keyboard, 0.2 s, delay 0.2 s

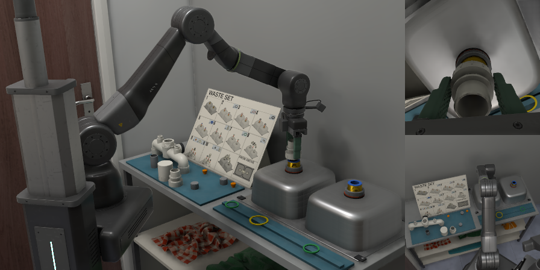R 263 608 1556, -1 100 0, 20 0 -98, 51. Base. Camera 781, -2 33 95, 100 5 0

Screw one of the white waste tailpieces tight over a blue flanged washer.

> x9
